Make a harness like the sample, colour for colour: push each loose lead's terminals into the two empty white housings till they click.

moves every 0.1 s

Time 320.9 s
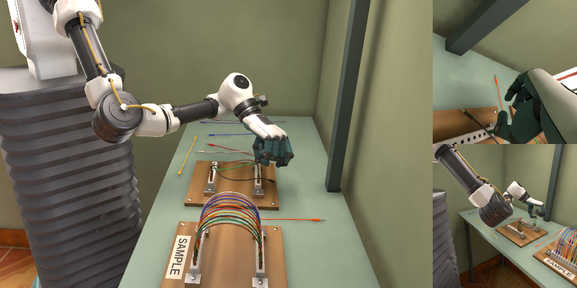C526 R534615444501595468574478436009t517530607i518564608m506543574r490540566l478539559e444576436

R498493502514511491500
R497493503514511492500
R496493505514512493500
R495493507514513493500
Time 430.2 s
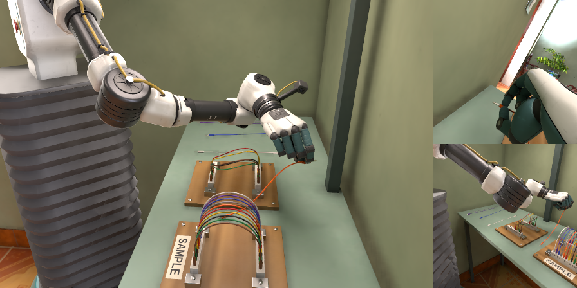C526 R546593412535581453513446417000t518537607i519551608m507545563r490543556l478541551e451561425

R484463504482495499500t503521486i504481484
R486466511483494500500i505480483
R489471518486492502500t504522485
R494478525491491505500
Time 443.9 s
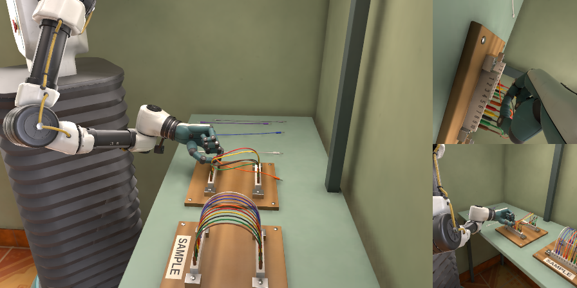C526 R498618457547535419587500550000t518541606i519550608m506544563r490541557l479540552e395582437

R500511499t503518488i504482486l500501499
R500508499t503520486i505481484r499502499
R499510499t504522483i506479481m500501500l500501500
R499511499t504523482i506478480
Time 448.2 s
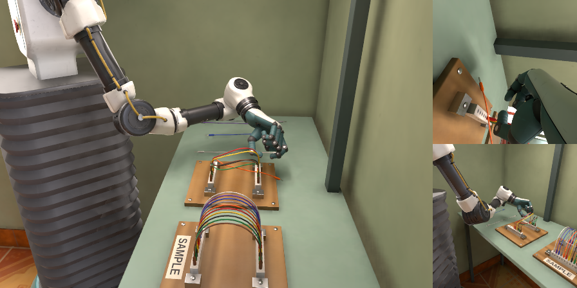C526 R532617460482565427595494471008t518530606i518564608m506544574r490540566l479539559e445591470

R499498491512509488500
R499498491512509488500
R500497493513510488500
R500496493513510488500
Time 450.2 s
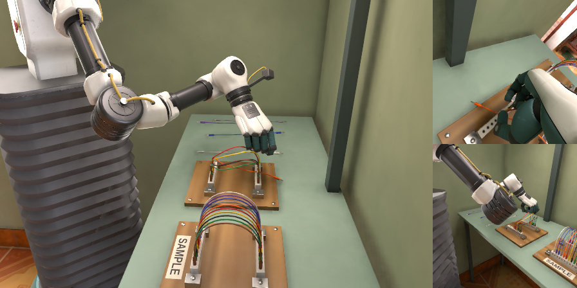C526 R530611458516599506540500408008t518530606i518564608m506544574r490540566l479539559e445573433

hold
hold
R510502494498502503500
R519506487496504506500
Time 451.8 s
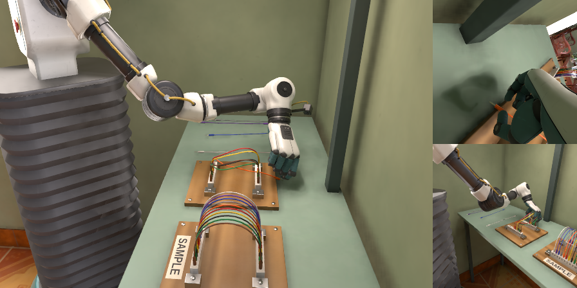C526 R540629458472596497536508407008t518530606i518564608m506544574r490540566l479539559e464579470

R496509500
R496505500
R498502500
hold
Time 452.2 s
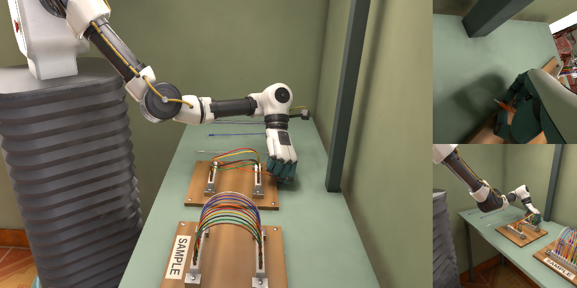C526 R539633458472596497536508407008t518530606i518564608m506544574r490540566l479539559e463580470

hold
hold
Rt500505500i501495500
hold
Ri501495500
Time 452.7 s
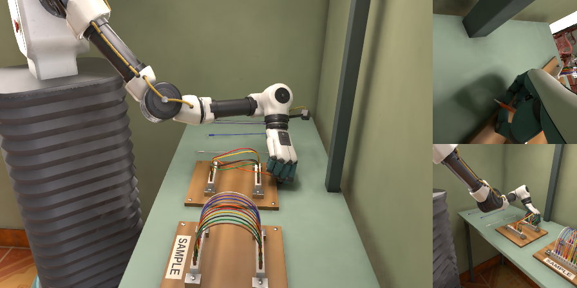C526 R539633458472596497536508407002t518534606i519559608m506544574r490540566l479539559e463580470

Ri500495500
Rt500501500i500495500
Rt500497500i500495500
Rt500496500i501495500
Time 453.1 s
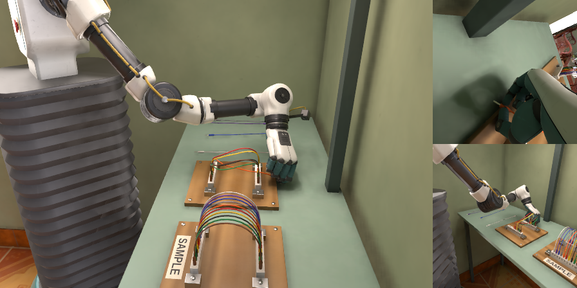C526 R539633458472596497536508407000t518534606i519554608m506544574r490540566l479539559e463580470

Rt500506497i501494496m500500499r500500499
Rt502517491i503487490m500500497r500500497l500500498
Rt503524486i504483485
Rt503521487m500500497r500500497l500500497
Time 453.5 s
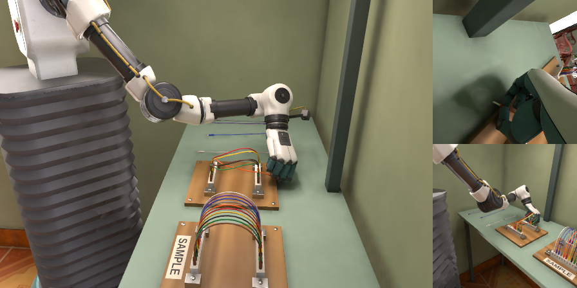C526 R539633458472596497536508407000t518537605i519552607m507544571r490540563l479540557e463580470

Rt502519488i504482486m500500497r500500497
Rt502515491i503485489m500500497r500500497l501501498
Rt501511494i502489492m500500497r500500497l501501498
Rt501509495i502490493m500500497r500500497l500501498
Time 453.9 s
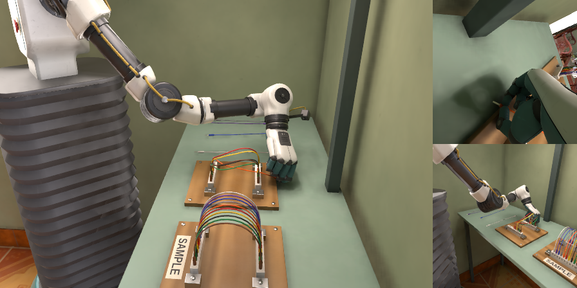C526 R539633458472596497536508407000t518537605i519552608m507544568r490540560l479540555e463580470

Rm500500497l500500498
R498496500m500500497r500501498l500500498
R498493500
R499489500m500501498r500501498l500501498
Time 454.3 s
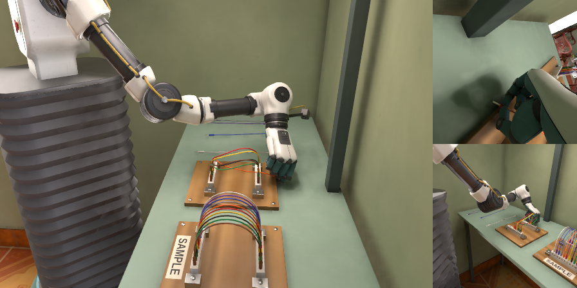C526 R539631458472596497536508407000t518537605i519552608m507544564r490541557l479541552e463580470

R499486500
R499488500
R499493500r499502499
hold
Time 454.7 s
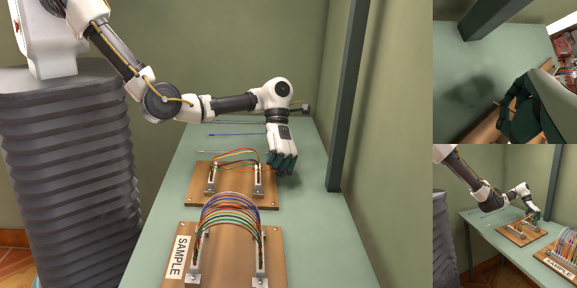C526 R539628458472596497536508407000t518537605i519552608m507545563r490542556l478542551e463580469

hold
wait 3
R498491500498498500500
R498485501497495501500
R498482501494491501500
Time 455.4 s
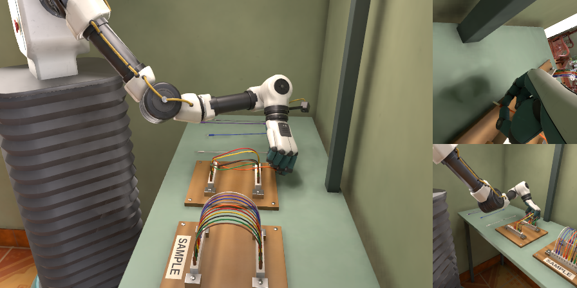C526 R539626458472596494539506408000t518537605i519552608m507545563r490543556l478542551e463580468

R497484501492489501500
R495488501490486502500
R495490502490485503500
R495491503489484503500
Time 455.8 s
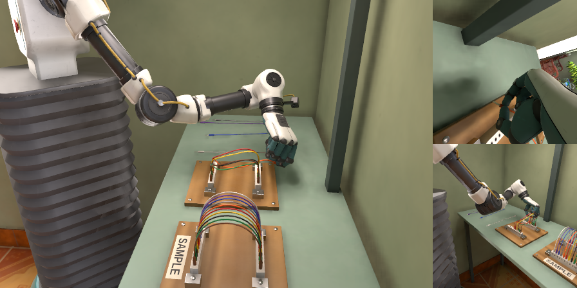C526 R538621458472593477555496417000t518537605i519552608m507545563r490543556l478542551e460582469

R495490503488485503500
R494489502487485504500
R494488503487485504500
R493488503486486504500
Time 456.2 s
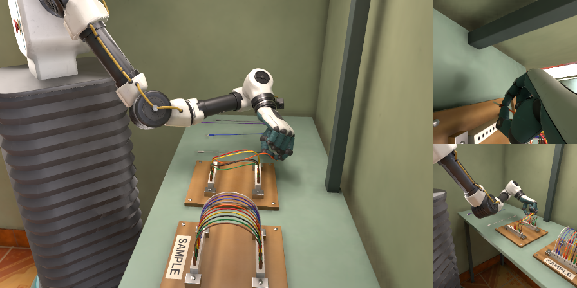C526 R536617458474587458570487430000t518537605i519552608m507545563r490543556l478542551e455586470

R493488504486487504500
R492489503486487505500
R492491502487487506500
R492495501487488508500
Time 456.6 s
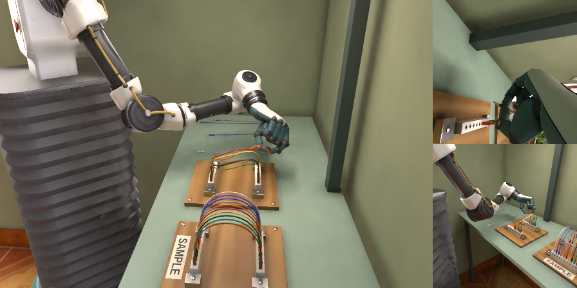C526 R534612458479573435585480450000t518537605i519552608m507545563r490543556l478542551e450589471

R492498499487489509500
R492501498487489509500
R492503498487489510500t500509496i502489492
R493502498487489510500
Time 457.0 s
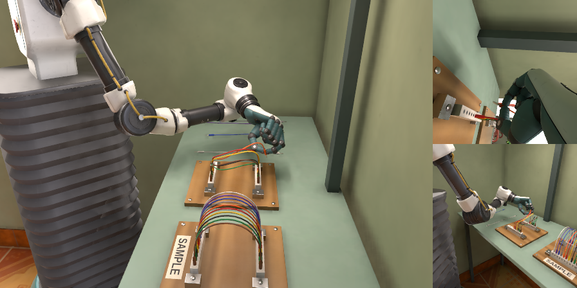C526 R531612457482557420593485468000t518537605i519552608m507545563r490543556l478542551e445591471

R493502499487489510500
R493502499487490510500
R493503499487491510500
R494505498489492508500
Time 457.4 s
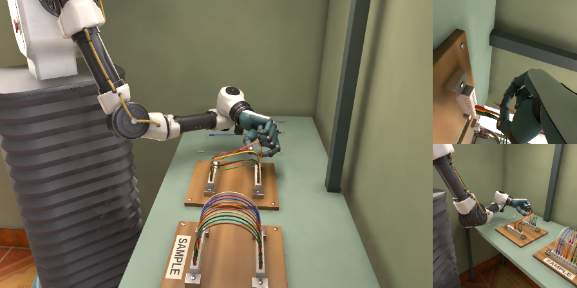C526 R529613456487539409599494484000t517537606i520552608m507545563r490543556l478542551e440593470

R494507497492494506500
R496510497495496504500
R497511497497498502500
R499509498
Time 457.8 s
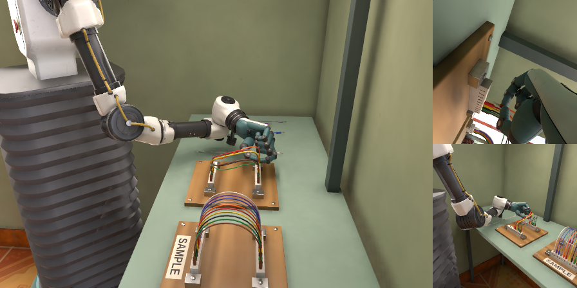C526 R527617455491530405600500490000t517537606i520552608m507545563r490543556l478542551e437594469

R499506498
R499503500500500500500
hold
hold
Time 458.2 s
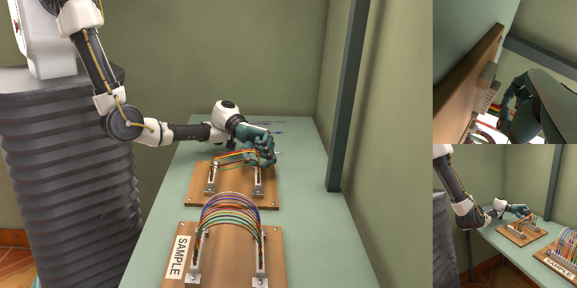C526 R527619454491530405600500490000t517537606i520552608m507545563r490543556l478542551e437594469

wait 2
R500499500
R500501500
R499502500
R499502501
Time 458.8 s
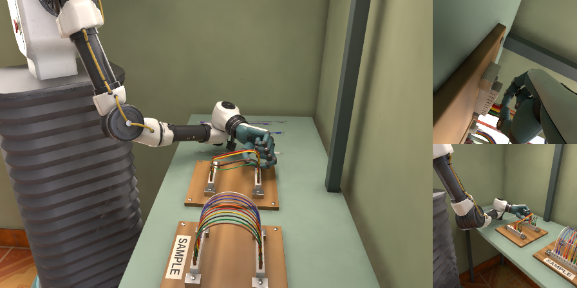C526 R527620454491530405600500490000t517537606i520552608m507545563r490543556l478542551e437594469

Rt502510495i502488491
Rt503513493i503486488
Rt503515492i503484487
Rm500500499
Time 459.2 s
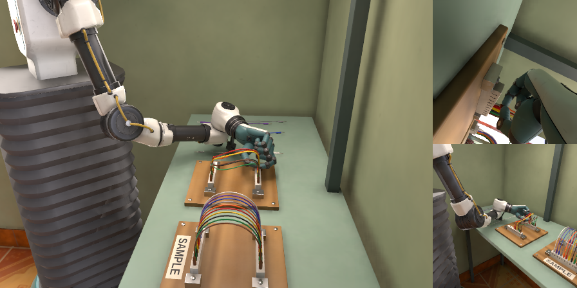C526 R527620454491530405600500490000t517537605i519552608m507545563r490543556l478542551e437594470

Rt502510496i503488491r500501499l500501499
Rt502512494i503486489r500501500
Rt503515492i504484486
R500501501502500500500t503512494i504486489
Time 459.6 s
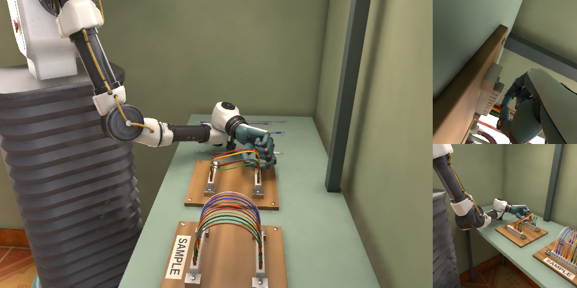C526 R527620454491530405600500490000t517538605i519552608m507545562r490543556l478543550e437594469

R500504502503500500500t503515492i504484486
R500505502504500500500t504517490i505482484l500499501
R500505502t504519488i505480482
R500503502502500499500t505521487i506478480
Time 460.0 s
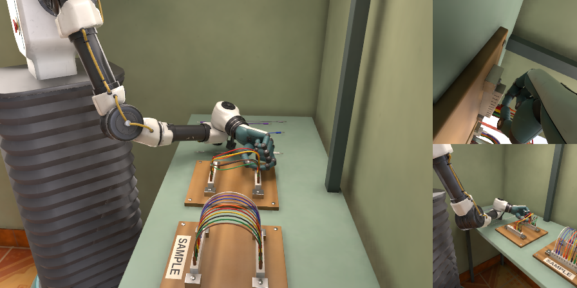C526 R527622454491534406600500490000t516538605i519552608m507545562r490543556l478542551e437594469

Rl501500500
Rt505521487
Ri506478479
Rt505520488i506479482
R500502501t502510495i502489492
R500500501t500499500i500501500
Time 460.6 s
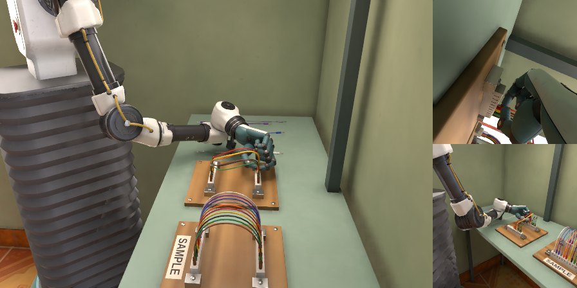C526 R527622454491534406600500491000t516538605i519552609m507545562r490544556l478542551e437594469

R500499501t500497500i499502500
Rt500495500i499505500
R500494500500500500500t501494500i499509499m500499503r500498502l500499502
R499488500501500500500t501497501i499507499m500498507r500499503l500499503
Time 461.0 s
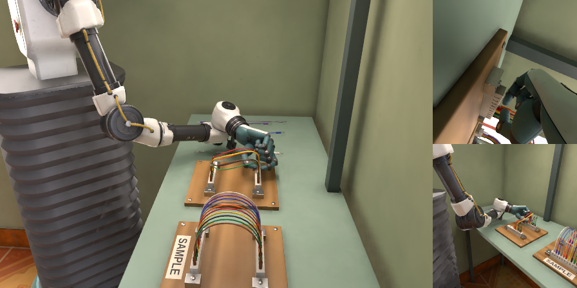C526 R528622454491535407600500491003t516533605i518557608m507545563r490543556l478541551e437594469

R498485500t501501501i500503500m500498508r500498507l501497504
R497487500501500500500m500499507r500500504l501499505
R498490500m500501505r500500504
Rr500500502l500500503
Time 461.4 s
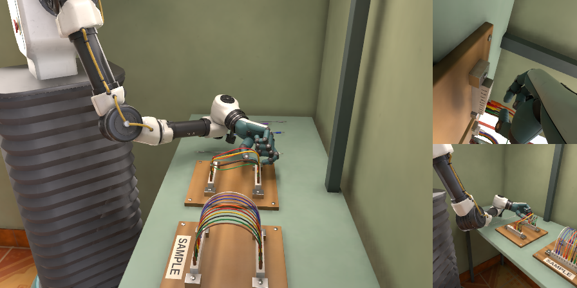C526 R527617454491536407600500491003t517534606i518561608m507543572r490542562l479540557e436593467

Rr500500502
Rm499500501l500500502
Rr500499501
Rt500504500i500494499m500500501r500499502l501500501
hold
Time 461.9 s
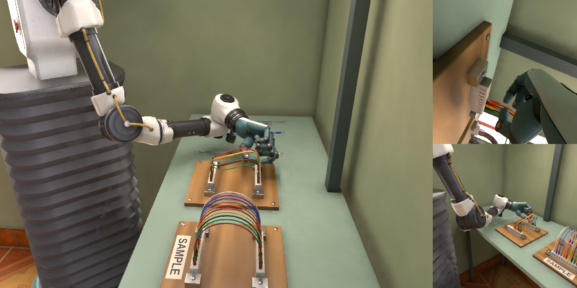C526 R527617454491536407600500491000t517536606i518558608m506543574r490541565l479539559e436593467

Ri500494500
Rt500502500i500495500
hold
Rt500502500i501496499
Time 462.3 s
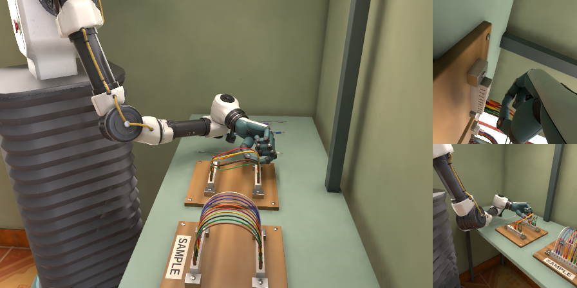C526 R527617454491536407600500491000t517538606i519552608m507543574r490541566l479539560e436593467

Rt500504500i501495498
hold
R499499501t500505499
R499500501t501506496i501494496m500500499r500500499
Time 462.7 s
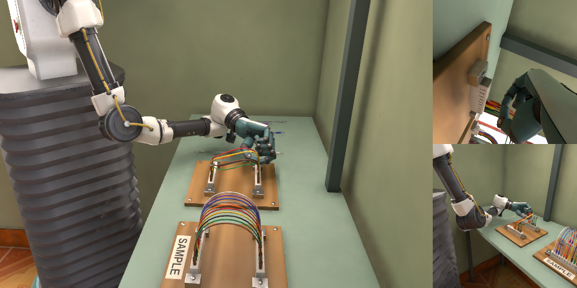C526 R527617454491536407600500491000t517540607i519552609m507544574r490541566l479539560e436593467

R499502501t502515490i503485489m500500497r500500497l500500498
R499504500t504523482i505478481
R499506500t505524481i506478480m500500497r500500497l501500497
R498508500m500500497r500500497
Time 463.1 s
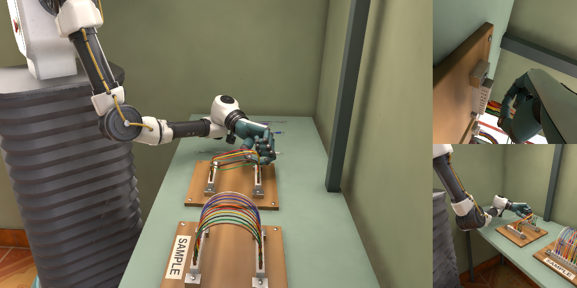C526 R527618454491536407600499491000t517541606i519551608m507544571r490541563l479539557e436593467

R498510500m500500497l501501498
R498511499i506478481m500500497r500500497l500500498
R498510499m500500497l500500498
R498509500500500501500t505523482m500500497r500501497l500500498
